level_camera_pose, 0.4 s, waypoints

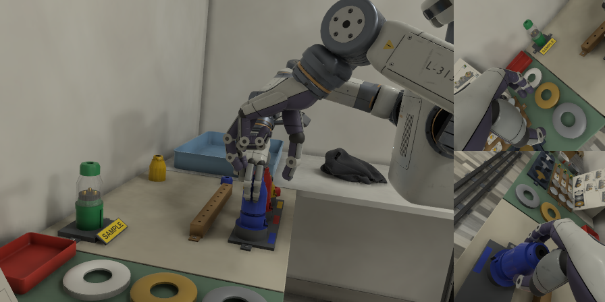R 92 276 844, 1 100 -1, -26 -1 -97, 50, tips 17 16 124, 24 81 125, 6 80 125, -10 43 56, -22 42 51. L 68 138 549, 0 100 0, 89 1 -45, 60, tips 15 -10 124, 24 -84 125, 6 -84 125, -10 -40 66, -22 -39 59. Camera 1171, 2 21 98, 100 -9 0
R523569461501600499474499403050t500500500i500500500m500500500r500500500l500500500 L517535387500600500589501455060t500500500i500500500m500500500r500500500l500500500

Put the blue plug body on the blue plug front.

R523570461501600499429500430035t502533491i499484498m500485497r500499500l501500500
